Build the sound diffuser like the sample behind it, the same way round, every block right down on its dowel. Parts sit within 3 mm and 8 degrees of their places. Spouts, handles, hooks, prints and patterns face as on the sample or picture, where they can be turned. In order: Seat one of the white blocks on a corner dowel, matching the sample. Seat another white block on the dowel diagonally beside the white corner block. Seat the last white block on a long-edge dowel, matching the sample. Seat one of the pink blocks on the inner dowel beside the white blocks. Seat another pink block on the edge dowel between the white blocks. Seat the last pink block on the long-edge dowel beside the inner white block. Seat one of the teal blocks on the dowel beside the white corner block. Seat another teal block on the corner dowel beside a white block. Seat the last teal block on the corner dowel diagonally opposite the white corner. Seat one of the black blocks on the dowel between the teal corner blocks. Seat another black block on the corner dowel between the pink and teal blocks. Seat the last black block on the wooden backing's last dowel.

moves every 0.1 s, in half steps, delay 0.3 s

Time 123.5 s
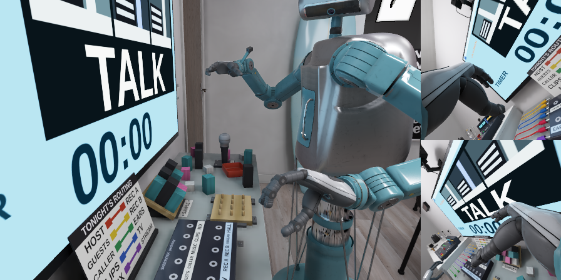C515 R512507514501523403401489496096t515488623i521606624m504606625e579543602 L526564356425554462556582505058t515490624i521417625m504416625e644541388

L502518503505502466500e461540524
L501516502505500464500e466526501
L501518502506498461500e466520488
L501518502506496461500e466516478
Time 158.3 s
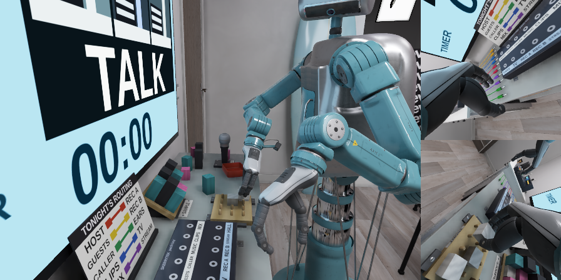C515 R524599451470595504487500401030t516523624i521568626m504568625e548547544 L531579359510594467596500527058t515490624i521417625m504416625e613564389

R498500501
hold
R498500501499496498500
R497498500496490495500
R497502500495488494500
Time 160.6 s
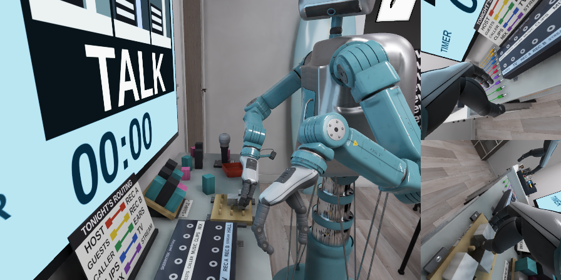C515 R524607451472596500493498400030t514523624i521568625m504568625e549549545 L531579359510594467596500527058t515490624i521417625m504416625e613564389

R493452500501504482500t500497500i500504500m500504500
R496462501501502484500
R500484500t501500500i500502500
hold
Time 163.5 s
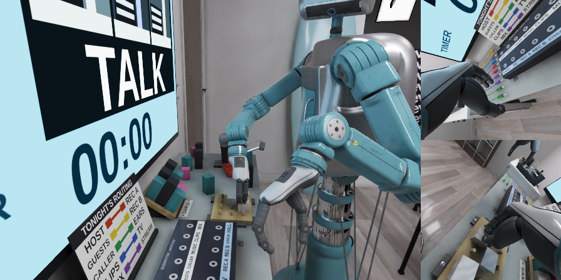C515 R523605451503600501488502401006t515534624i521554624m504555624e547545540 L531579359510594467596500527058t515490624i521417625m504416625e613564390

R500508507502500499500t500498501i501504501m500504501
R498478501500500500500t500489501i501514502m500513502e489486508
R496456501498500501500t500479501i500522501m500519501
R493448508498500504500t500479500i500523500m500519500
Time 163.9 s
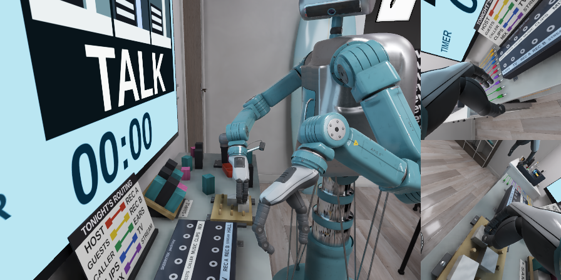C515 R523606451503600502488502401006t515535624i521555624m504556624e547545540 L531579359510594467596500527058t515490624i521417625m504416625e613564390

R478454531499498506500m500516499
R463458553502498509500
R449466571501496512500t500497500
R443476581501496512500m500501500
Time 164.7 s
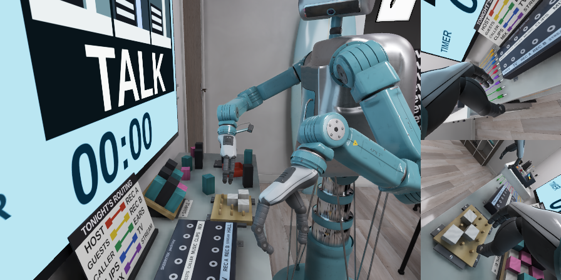C515 R511591468494600502491501400058t515510625i521583626m504583625e542537554 L531579359510594467596500527058t515490624i521417625m504416625e613564389

R436500588501496514500
R436502588501496514500
R438504587500496513500e509488538
R439504589501496514500
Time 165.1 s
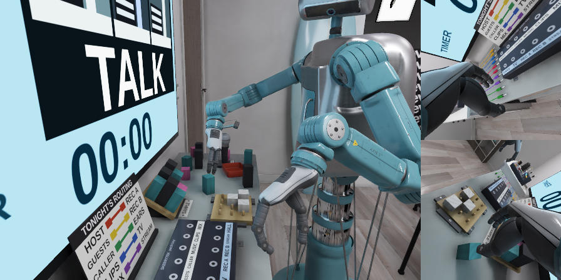C515 R497590486484599502494501400058t515510625i521583626m504583625e544535566 L531579359510594467596500527058t515490624i521417625m504416625e613564389

R437506590501496514500
R438510587500496513500
R441518582500498513500
R448526577501498512500
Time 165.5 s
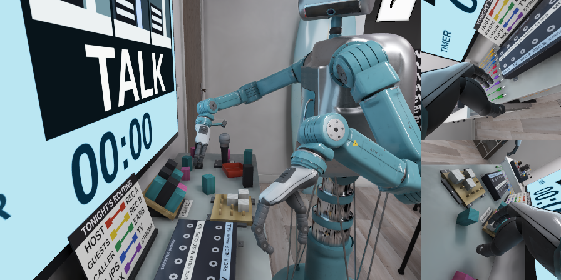C515 R484591505474597501497500400058t515510625i521583626m504583625e546533575 L531579359510594467596500527058t515490624i521417625m504416625e613564389

R462534559502498509500
R478536537500498507500
R490526517
hold
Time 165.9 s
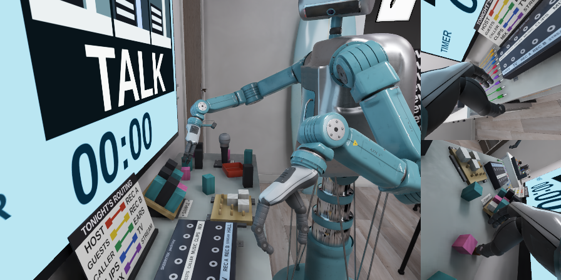C515 R472595522467594500499500400058t515510625i521583626m504583625e548535576 L531579359510594467596500527058t515490624i521417625m504416625e613564389

hold
hold
R500522500t500506500i500495500m500495501
R503544500t500511500i500489500m500489501
R504552499t500512500i500488500m500488500
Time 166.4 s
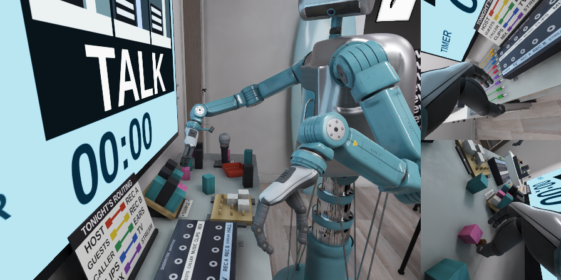C515 R470599525464593500499500400058t515510625i521583626m504583625e548537575 L531579359510594467596500527058t515490624i521417625m504416625e613564389

R502542499501500502500t500511500i500488500m500487500
R502526499t500510500i500487500m500487500
R500510500t500500499i500498499m500499499
R501506502t501512497i499494498m501499498
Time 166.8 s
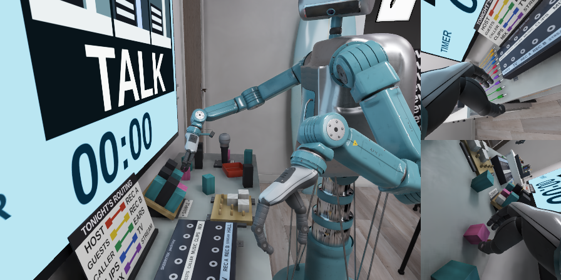C515 R471606525465594500499500400040t515519625i521573626m504573626e549540572 L531579359510594467596500527058t515490624i521417625m504416625e613564389

R500508503t502524493i499488496m501496497
Rt503531490i499483494m500491496
Rt504529491i499482494m500491497
Rt504530491i499481494m500489497
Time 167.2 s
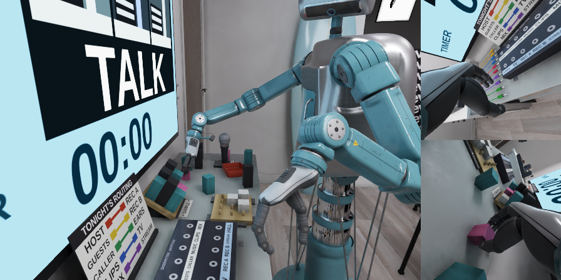C515 R471609525464593500499500400033t515521624i521568625m504569625e549541570 L531579359510594467596500527058t515490624i521417625m504416625e613564389

Rt504530490
Ri500481494
R501494502
R503476500
R502452493e497476530
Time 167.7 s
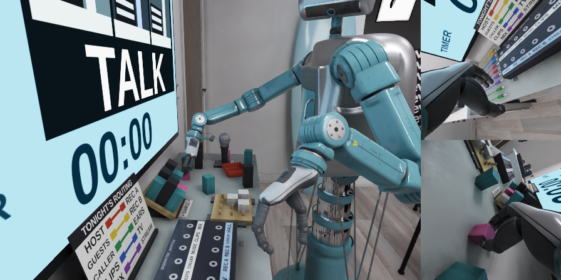C515 R471609525464593501499500400030t515523624i520568625m504568625e549541570 L531579359510594467596500527058t515490624i521417625m504416625e613564389

R508430484
R517422470499502498500
R531426452499504498500
R542438433500504500500
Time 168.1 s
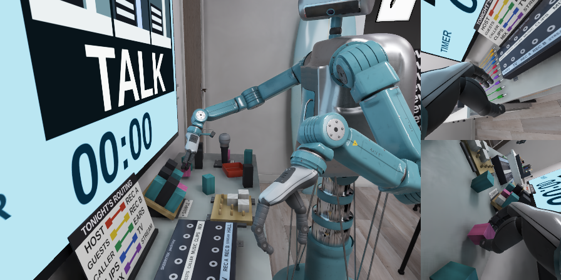C515 R471603524464593501499501400030t515523624i521568625m504568625e549539573 L531579359510594467596500527058t515490624i521417625m504416625e613564389

R548454421
R549468413500504500500
R553480410499504498500
R554488409499504498500
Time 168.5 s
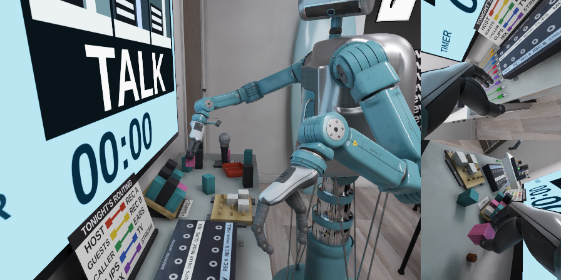C515 R478588513464593502497501400030t515523624i521568625m504568625e549533580 L531579359510594467596500527058t515490624i521417625m504416625e613564389

R556496408e485504464
R556498408499504498500
R554500409
R554504409500504500500
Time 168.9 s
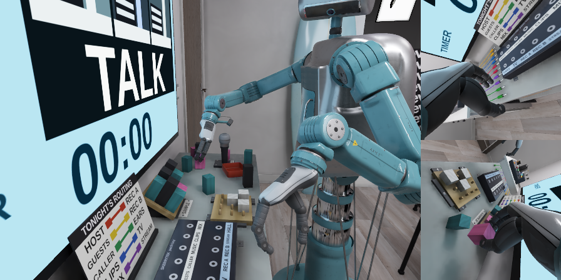C515 R489585494464593503494501400030t515523624i521568625m504568625e547533576 L531579359510594467596500527058t515490624i521417625m504416625e613564389

R554504409500504500500
R554508409
R553514410500502500500
R550526417500504500500
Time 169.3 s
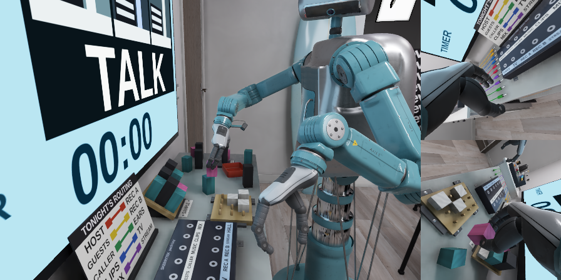C515 R500585475464593504492501400030t515523624i521568625m504568625e544536565 L531579359510594467596500527058t515490624i521417625m504416625e613564389

R544536429
R531540449
R517542472
R506532488
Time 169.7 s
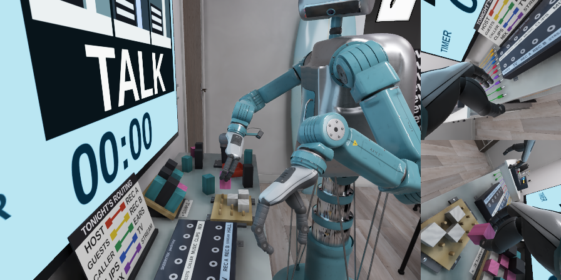C515 R511589457465593504489501401030t515523624i521568625m504568625e544541551 L531579359510594467596500527058t515490624i521417625m504416625e613564389

R502516496
hold
hold
R501498502500502500500
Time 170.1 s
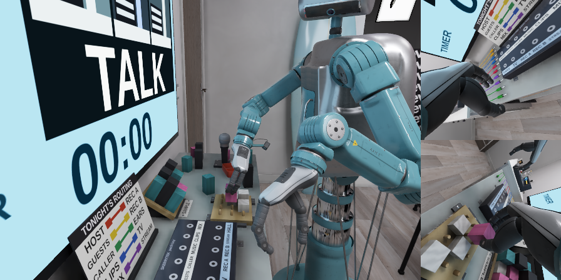C515 R514596451465593504489501401030t515523624i521568625m504568625e547546543 L531579359510594467596500527058t515490624i521417625m504416625e613564389

hold
R500500500
R498502501
R500510500498496501500
R501516502498494501500
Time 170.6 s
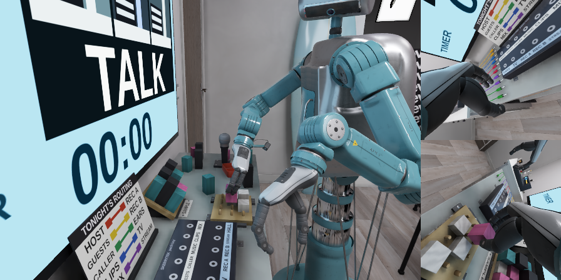C515 R514596451464593505488500401030t515523624i521568625m504568625e547546543 L531579359510594467596500527058t515490624i521417625m504416625e613564389

R504518502
R505516504
R504516502
R501516502500502500500
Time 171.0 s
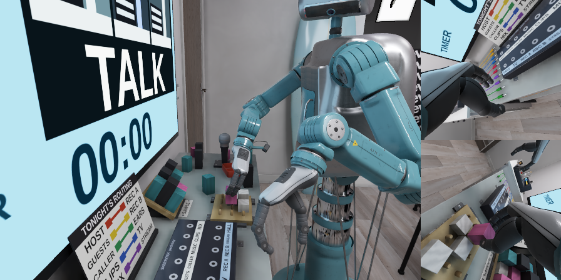C515 R514598451464593503490500400030t515523624i521568625m504568625e548547544 L531579359510594467596500527058t515490624i521417625m504416625e613564389

R501516502
R501514502500504500500t502529491
R500516503
R500514503
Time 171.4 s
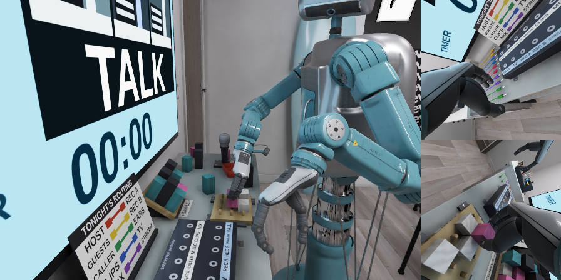C515 R515601452464593503490500400030t515523624i521568625m504568625e549548544 L531579359510594467596500527058t515490624i521417625m504416625e613564389

hold
hold
R500508503t503515497i500490498m500494498
R500506503t501500500i500499500m500499500
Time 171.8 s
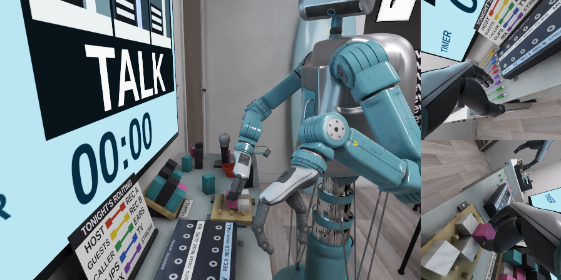C515 R515602452463593503489499401030t513523624i521568625m504569625e550549544 L531579359510594467596500527058t515490624i521417625m504416625e613564389

R498504501500500500500t500499500i500501500m500501500
R497498500t500499500i500502500m500502500
R494472502500500490500t500499500i500502500m500502500
R491448502500500480500t500498500i500502500m500503500
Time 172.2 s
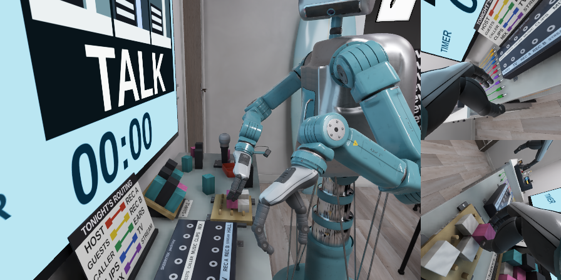C515 R515602452464593503489499401032t513522624i521568625m503569626e550549544 L531579359510594467596500527058t515490624i521417625m504416625e613564389

R493458500500500483500t500497500i500503500m500503500
R497484500t501498500
R500498500t501500500
Rt501501500
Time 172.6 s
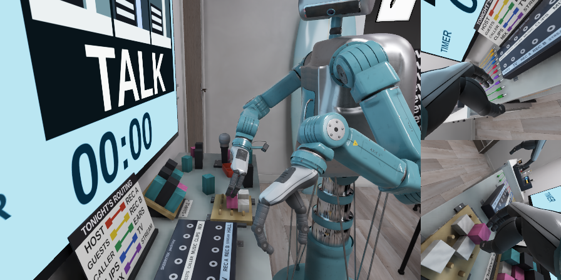C515 R514597452470595503489500401037t513520624i521571625m503572626e547546544 L531579359510594467596500527058t515490624i521417625m504416625e613564389

Rt501501500
R500500500499500498500t501506500i500494500m501493499
R498500501500502493500t501511500i500488500m501488499
R498502501499502488500t501512500i500487500m500487500e493490498
R497502500499500486500t500511500i500491500m500489500
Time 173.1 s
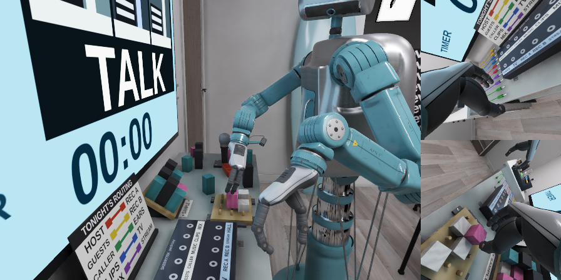C515 R514595452473596503489500401040t514519624i521574626m503574626e546545544 L531579359510594467596500527058t515490624i521417625m504416625e613564389

R497502500499500486500t500506500i500494500m500495500
R497500500499500486500m500497500
R497500500499502486500t500500499m500499500
R497502500499502486500t500501500i500498500m500498500e494488492
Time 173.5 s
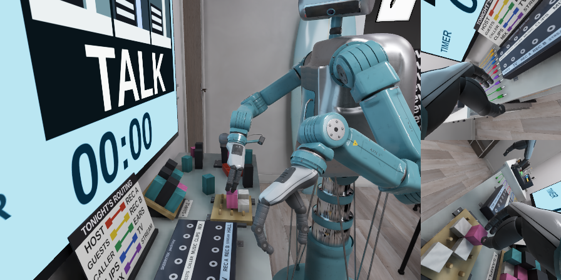C515 R514595452480598503488500401014t515532624i521561626m504560626e545543543 L531579359510594467596500527058t515490624i521417625m504416625e613564389

R500502500499500486500t500501500i500499500m500499500
R498502501499500486500t500500501i500499499e491484494
R497502500499500486500t500501500
R496502501500500487500t500502500i500501500
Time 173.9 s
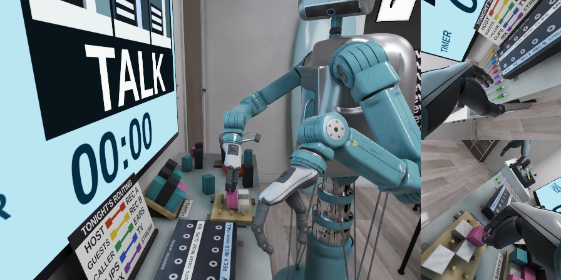C515 R514596452491600502487501401008t515534624i521557626m504557625e544542542 L531579359510594467596500527058t515490624i521417625m504416625e613564389

R498504501500500490500
R500510500
R501518502500500497500
R504530505502500499500
